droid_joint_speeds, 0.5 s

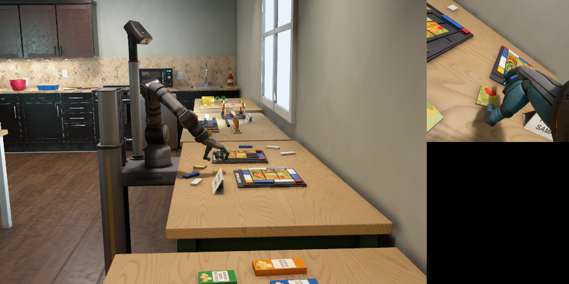R joints 102 24 43 99 25 49 -62, 337 -347 52, 4 19 -98, 98 -21 0, 34, tips 13 7 92, 13 71 93, 5 36 62. Torso joints 453. Base. Camera 259 -2117 476, 4 98 -19, 100 -4 -1

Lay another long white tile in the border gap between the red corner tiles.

[-0.11, 0.57, -0.30, -1.08, -0.23, 0.58, 0.13, 0.58, 0.000, 0.000, 0.000, 0.000, 0.000, 0.000, 0.000, 0.000, 0.000, 0.000, 0.000, 0.000, 0.000]
